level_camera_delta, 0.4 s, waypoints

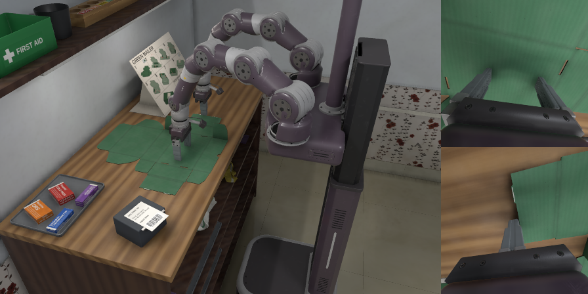R -82 887 1550, 0 100 1, -31 1 -95, 0. L -159 893 1251, 0 100 0, -30 0 -95, 93. Base. Camera 908, 0 57 82, 100 1 0

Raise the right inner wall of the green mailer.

R493464479499500500501 L501506499499500500501 B500500500
